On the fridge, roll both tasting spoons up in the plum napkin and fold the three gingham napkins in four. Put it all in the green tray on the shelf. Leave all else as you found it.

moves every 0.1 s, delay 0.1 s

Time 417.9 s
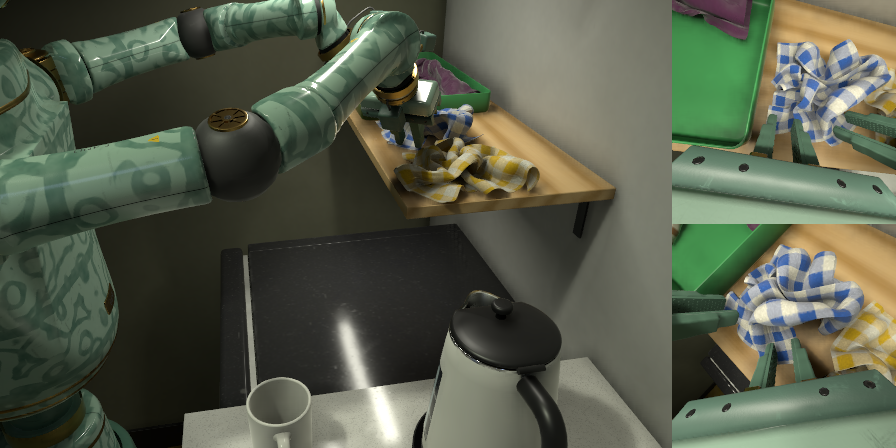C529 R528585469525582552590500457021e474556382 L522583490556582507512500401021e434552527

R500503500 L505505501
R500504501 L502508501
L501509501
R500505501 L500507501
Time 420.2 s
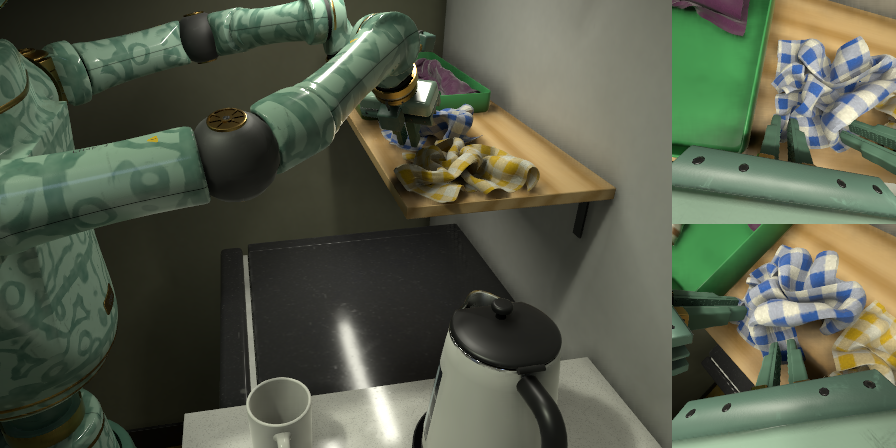C529 R528585469525582552590501457005e474556382 L524586491555583506512499401008e435554526

hold
hold
R502503500500500500495
hold
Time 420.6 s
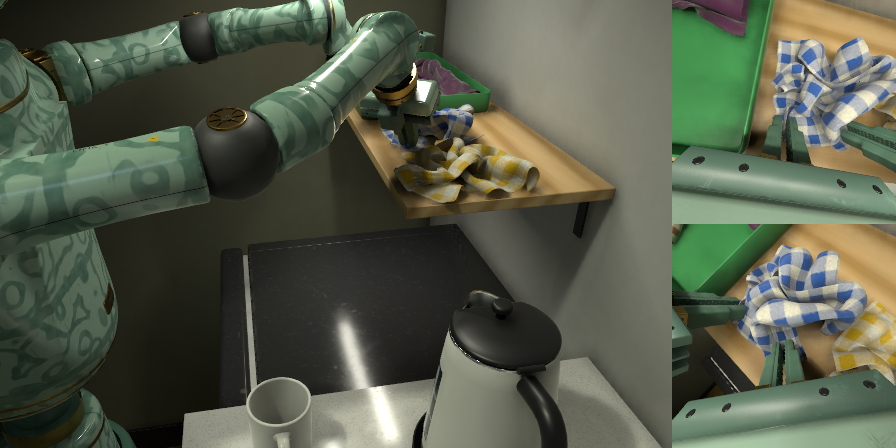C529 R528585469525582552590500457000e474556382 L524586491555583506512499401008e435554526

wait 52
R501501500
R501498500 L501503501
R501494499
R500490498500500500514 L500502500
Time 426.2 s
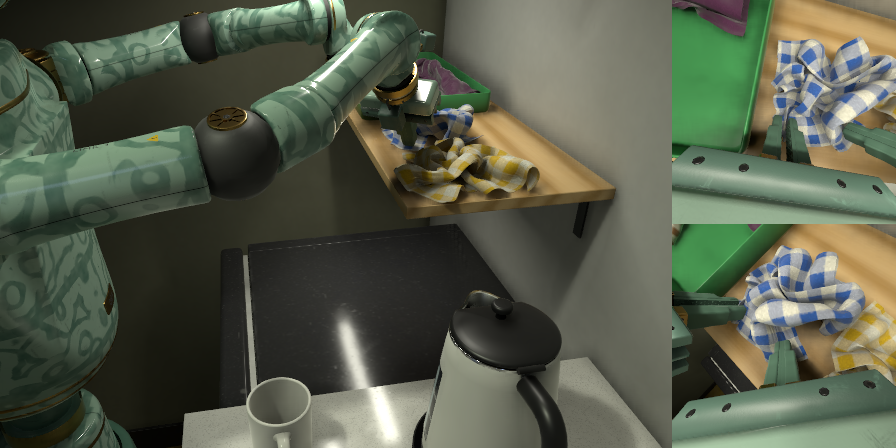C529 R528584469525582552590500457000e474555382 L524586491555583506512499401008e435554526

R500490497 L500502500
R500492497500499500508
R500494497500498500500
R500496498500497500500
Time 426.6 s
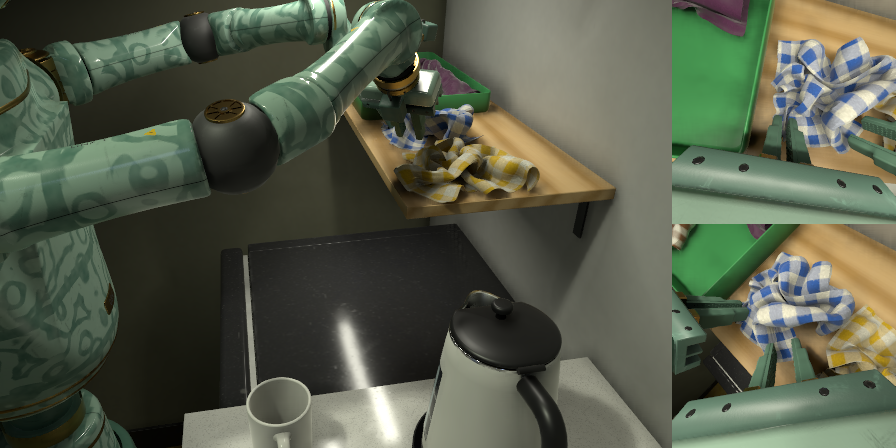C529 R528581468524582553591500458022e474553381 L524586491555583506512499401008e435554526

hold
R500499499
hold
hold
